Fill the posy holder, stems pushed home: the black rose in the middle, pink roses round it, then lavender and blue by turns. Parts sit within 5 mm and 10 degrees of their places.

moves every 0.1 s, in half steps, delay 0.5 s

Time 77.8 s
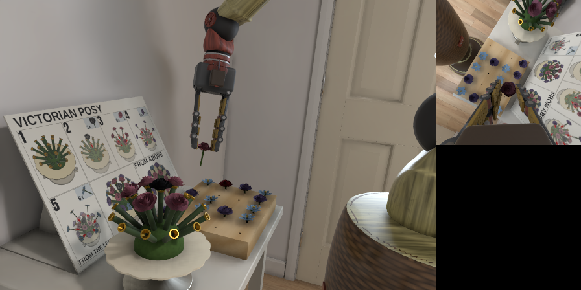C515 R498549445492597476404486477035e578422414

R508476396503468516500
R507482394503470516500
R508488396503472516500
R507498404503476514500
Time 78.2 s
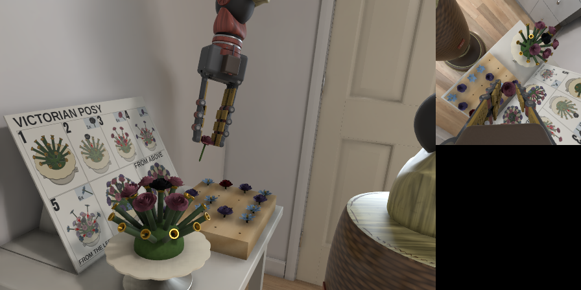C515 R499541424485596476414476455035e592418403

R507508419503480512500
R504512446500486508500
R502512471499492504500
R502506489498496502500
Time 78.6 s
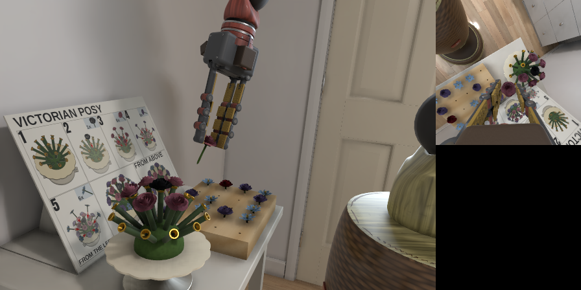C515 R500537402480595477429470436035e603417397

R502502498
hold
hold
hold
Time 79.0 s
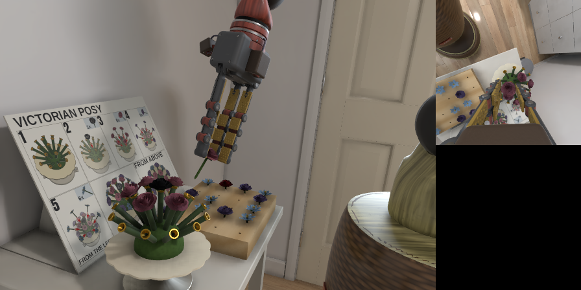C515 R501539387476594477440467427035e606418397

hold
R502498502
R503498503
R503498505
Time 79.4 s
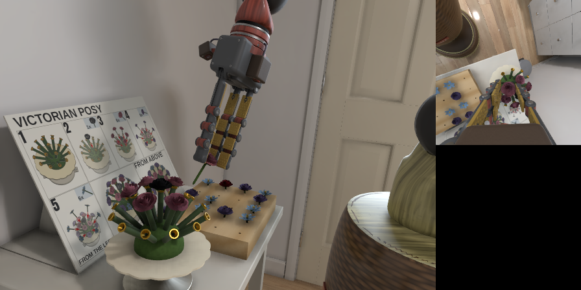C515 R501540386476594476441466426035e606418397

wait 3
R498504500502500500500
R496512499502500498500
R496516499498504498500
R496514499494510499500
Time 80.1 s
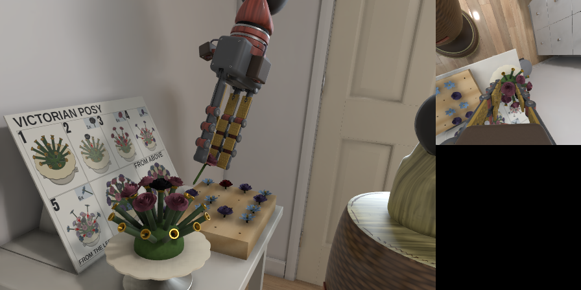C515 R501540386476594476441466426035e605418397

R494514501492518500500
R494516501489524498500
R494518499487526499500
R492518500487526499500
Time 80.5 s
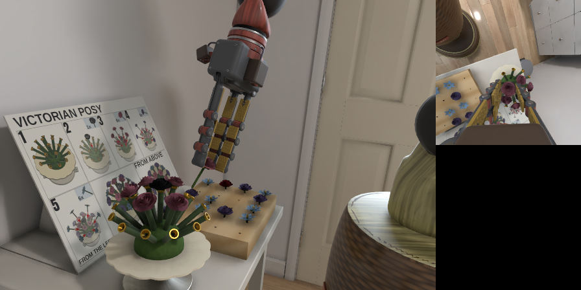C515 R500543386477594477440467427035e602418397

R492516502487524499500
R494514501490520500500
R494514499
R494516499498504500500
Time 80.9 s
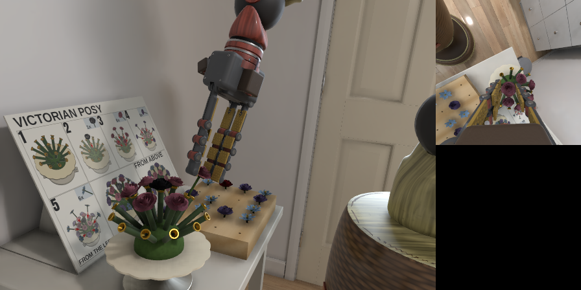C515 R498547385474593474429463440035e599419397

R496510501
hold
hold
hold
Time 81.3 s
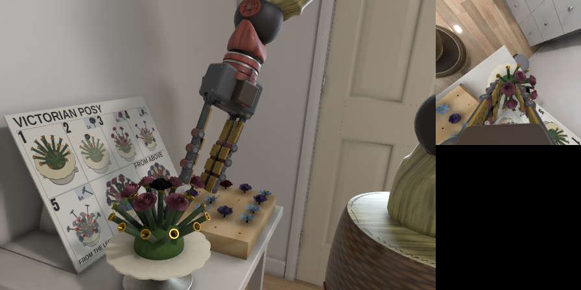C515 R496551385471591471422460453035e596420398

R502496502500500500510
R500498502500500500505
hold
hold
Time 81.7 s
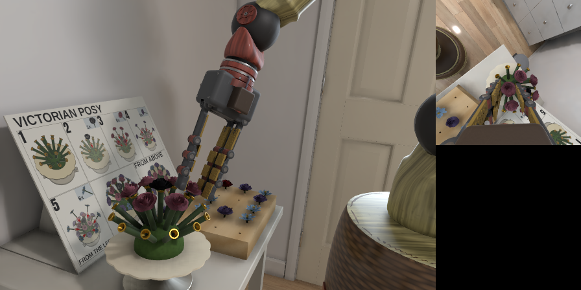C515 R495552385470591471421460453035e595421398

R504494501
R509486502
R511478504
R513476503
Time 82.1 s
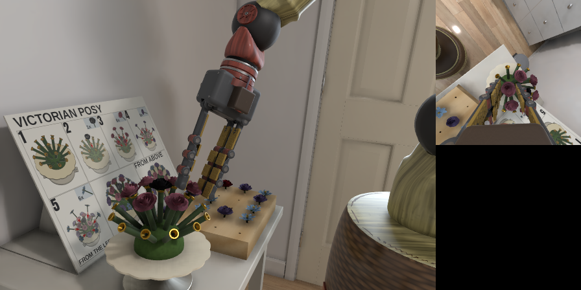C515 R495552385471591471421460453042e594421398

R511478502
R507486503
hold
hold
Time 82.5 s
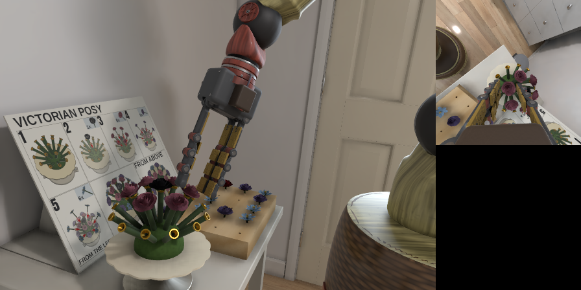C515 R496550385470591471421460453040e597420398

R502498502500500500476
R502496502
hold
hold
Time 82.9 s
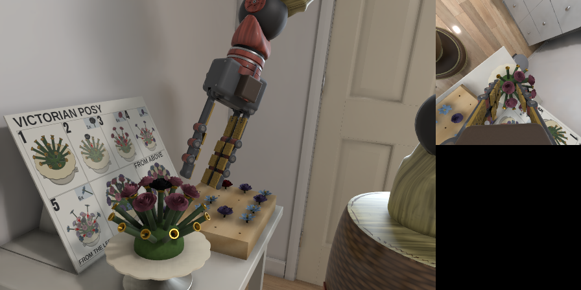C515 R497548385470591471421460453040e600419397

hold
hold
hold
hold
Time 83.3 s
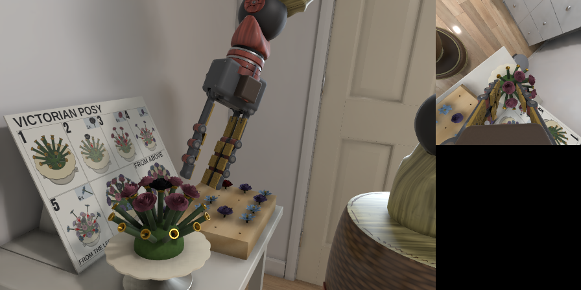C515 R497548385470591471421460453040e600419397

R502498502
R498504500
R496512501
R494514501
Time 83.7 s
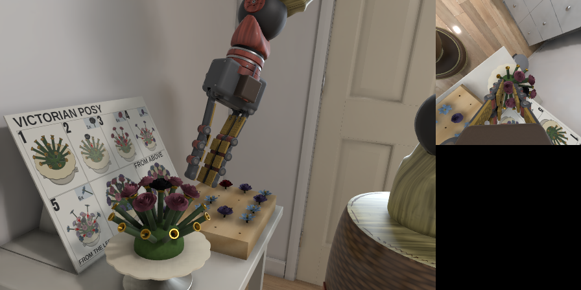C515 R497548385470591471421460453016e600419397

R496510501
R498502500500500500500
hold
hold
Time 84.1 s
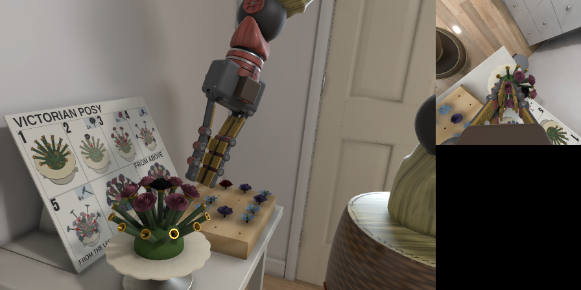C515 R496549385471591471421460453016e598420398

hold
R505486505
R513472513
R529466541497506497500
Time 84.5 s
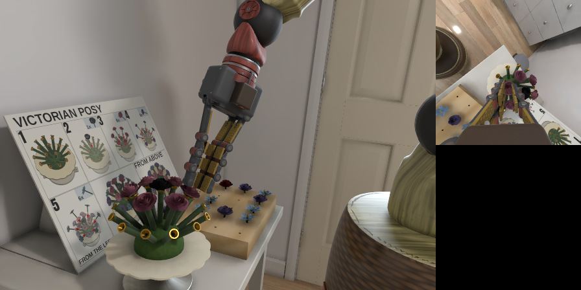C515 R496551385471591471421460453016e596420398

R544472568496514491526
R552490587495520485500
R554506595494524483500
R555520599494526481500
R557524598493528479500
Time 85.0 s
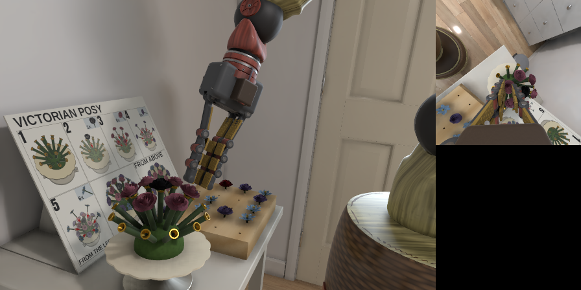C515 R497547387471591471421460454016e601419397

R557528598495530479500
R554532597495530479500e462500531
R554536595497530476500e454500541
R552542595497530476500
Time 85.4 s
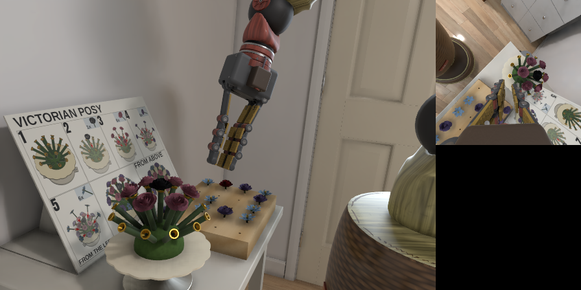C515 R508546405475592470411466469023e603419398

R551550591499528478500
R550556585500528480500
R543558572500524484500
R535558558501520485500
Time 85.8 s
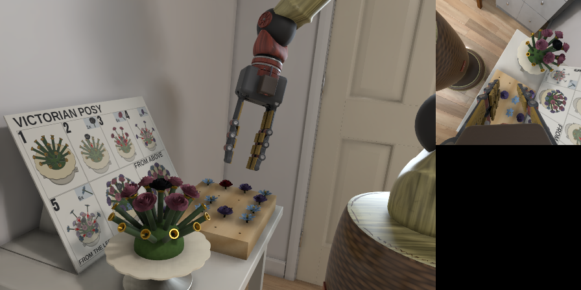C515 R519553425482594469403478490042e596419404

R522548536502514489500
R512532518503508493500
R506514507
hold
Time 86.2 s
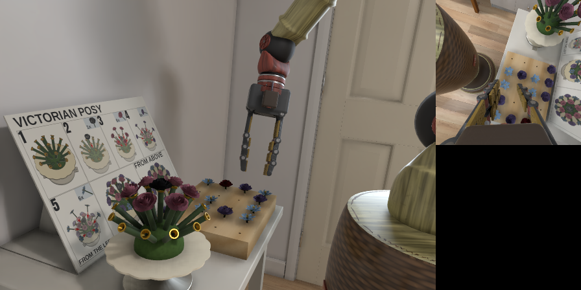C515 R530564444490595469401493511042e587422416

hold
R502498498
hold
hold
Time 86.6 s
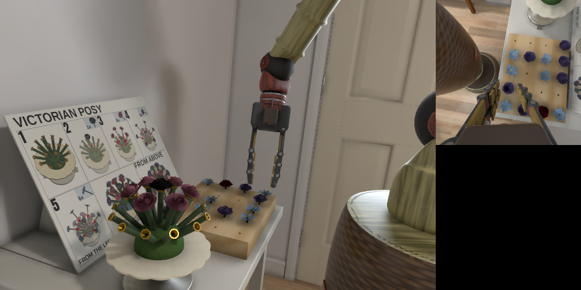C515 R534573451493595469402499519042e582426422

hold
hold
hold
R502498498
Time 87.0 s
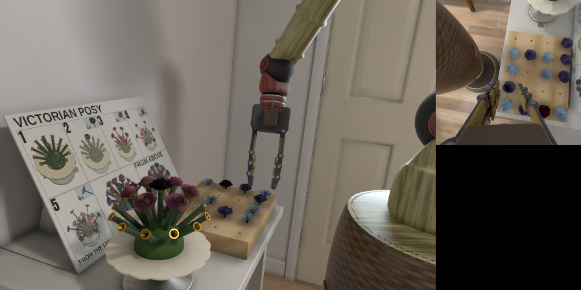C515 R534573451494595470402499519042e582426422

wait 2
R502496498
hold
R502500498e501512496
R500512500500502498500
R500526500
R498534500
R502538498
R502526498
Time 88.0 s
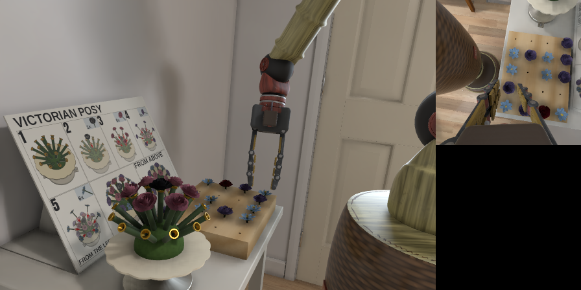C515 R534573450494595470402499519042e583426422

R502510500
hold
hold
R502498498500500500490
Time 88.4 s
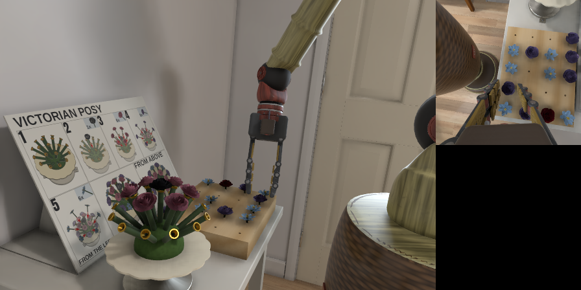C515 R533581450495595470402501520042e579430426

hold
hold
hold
hold
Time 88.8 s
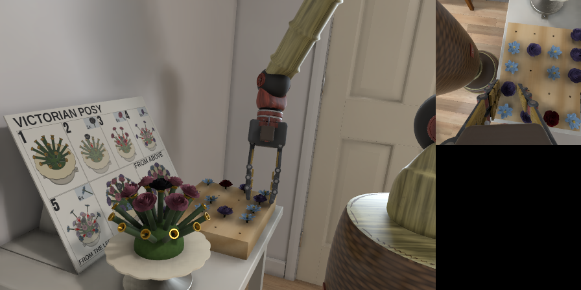C515 R533582451494595470402500520042e578431427

hold
R502498500500500502497
hold
R502494500
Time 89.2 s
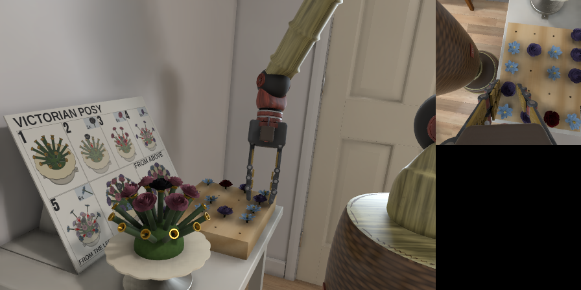C515 R533582450494595470402501520035e578431427

R502482500
R502466500
R502436498
R501414494500498500500
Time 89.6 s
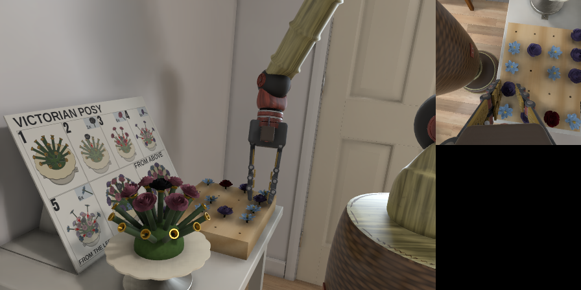C515 R533583450494595470402500520034e578431427

R497410476507488505500
R492422453513476512500
R490438435517470513500
R486452429517470513500
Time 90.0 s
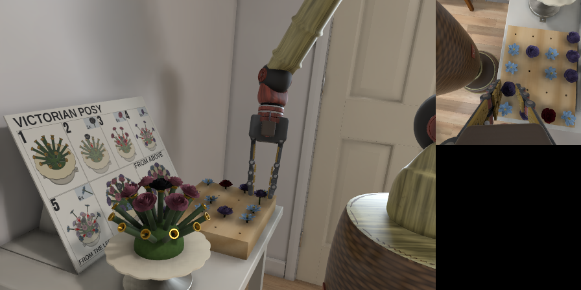C515 R533576451493595470402500520033e582428423

R482462428517470513500
R482468430517468511500
R483472432517468511500
R485476432517470511500
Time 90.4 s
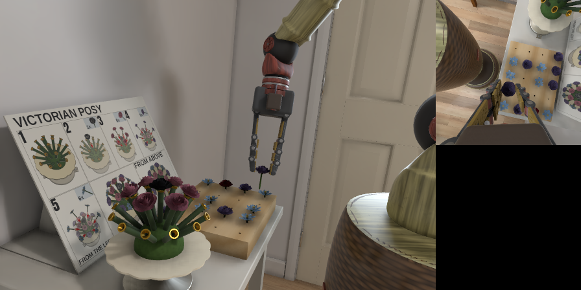C515 R532559442491597478400492506033e595421406

R485480432516470509500
R485482434516468509500
R483482434516468507500
R483484434518470506500
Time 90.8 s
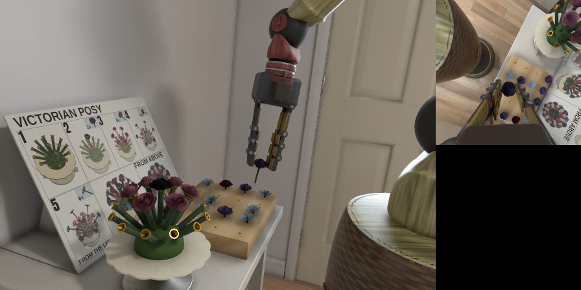C515 R527553427488599489403486482033e608419395

R482486436520470506500
R484488436519470504500
R483488434517470504500
R483490434519468502500
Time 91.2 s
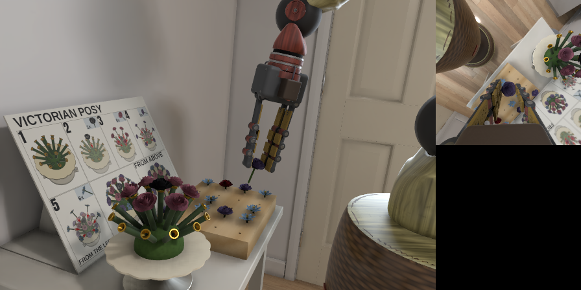C515 R524549413484599500410485458033e618420394

R483492432519468502500
R481494433518470500500
R481496433520472500500
R481498431520470500500
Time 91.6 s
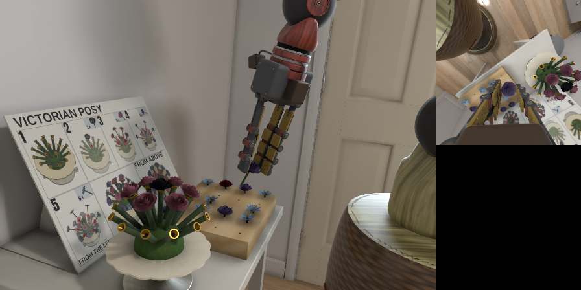C515 R520547399479597512422491438033e620420398

R480500427520470498500
R480504427522472497500
R481510431520474498500
R483514440516478497500
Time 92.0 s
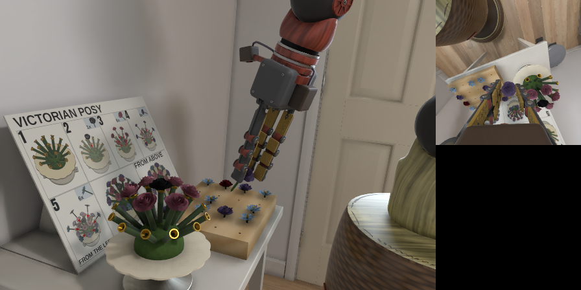C515 R516546387476595521436501423033e615420400

R489514459512484497500
R493514479506490499500
R498506492
R502500500
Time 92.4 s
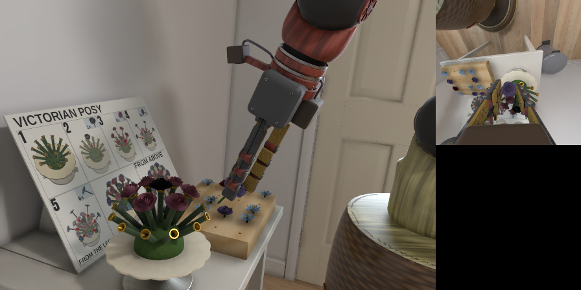C515 R511547371472591532454517413033e602420395

hold
R502498502
R502498502500500500500
hold
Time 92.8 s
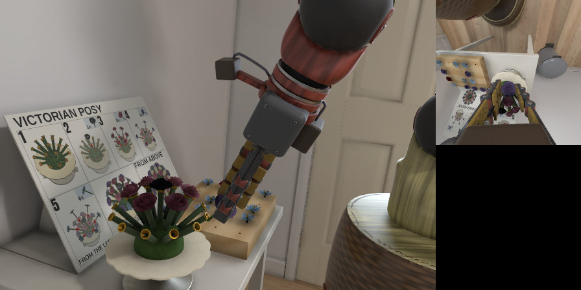C515 R508551363471588536463525410033e593421387

hold
hold
hold
R501496504
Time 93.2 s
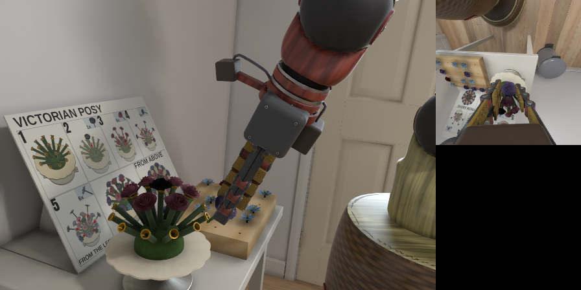C515 R508551363470589536463524410033e593421387

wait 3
R499504506501498504500
R494510510504498507500
R490512510504498507500
R488512511
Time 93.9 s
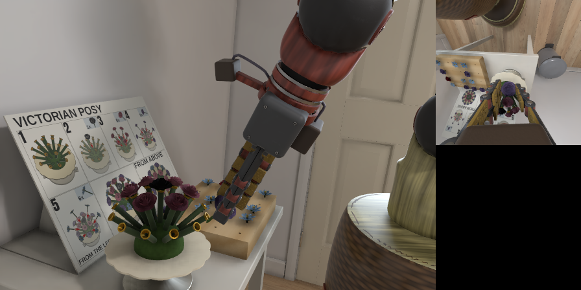C515 R508550363471589536464524410033e593421387

R488512513
R488510513500498502500
R492510510503498505500
R494512510506500509500
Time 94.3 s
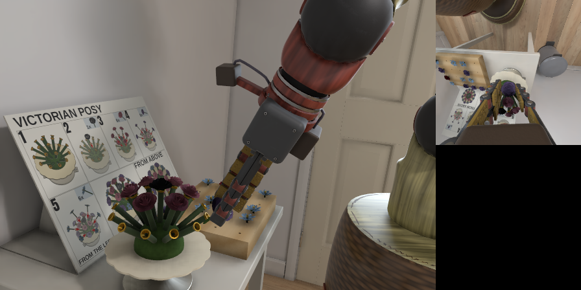C515 R506553364467587537464525410033e592422386

R492518510507502511500
R488522513507500513500
R488520513506500509500
R488514513503500505500
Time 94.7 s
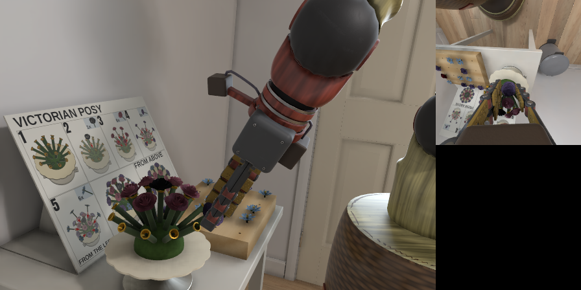C515 R504556366465586537464525410034e589423385

R490508510
R495504507
R499500504
hold
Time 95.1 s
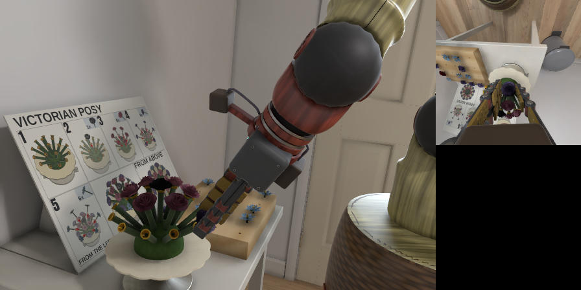C515 R501560368459581542462527411034e586426382

hold
R500498502
hold
hold
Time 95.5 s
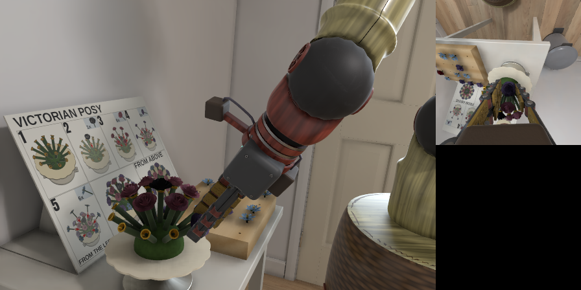C515 R500562369458581542462526412033e585427381

hold
R500498502500500500505
hold
hold
hold
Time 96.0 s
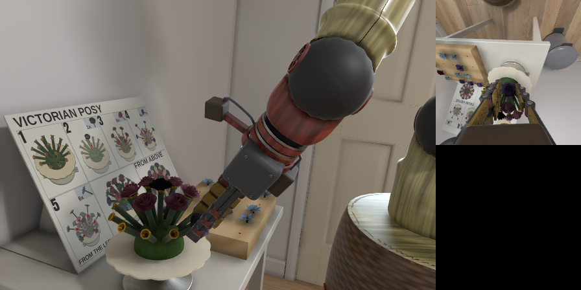C515 R499562369458581542462526412033e585427381

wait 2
R506492501
R511482495
R515462493496504501500
R512436499488510501500
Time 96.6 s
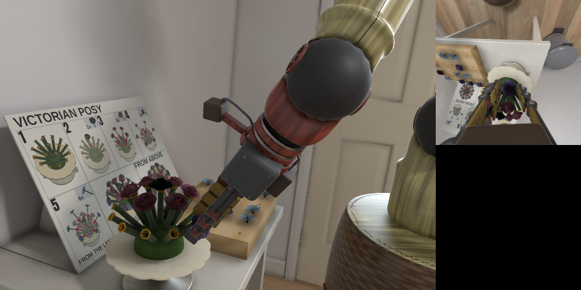C515 R499562369459581542462527412039e584427381

R503418514478518501504
R495418534471524500500
R487430552469526499500
R479446564471526498500
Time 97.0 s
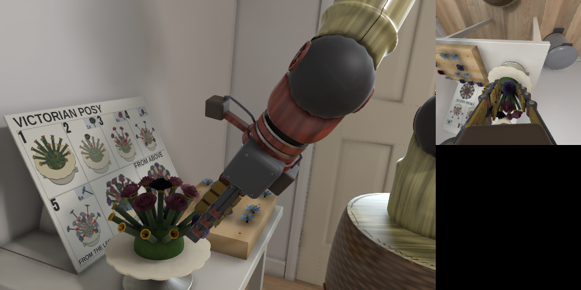C515 R500560369459581542461526412039e587426383

R476462569473526498500
R477476571473528498500
R477484573472528496500
R477492573474528495500
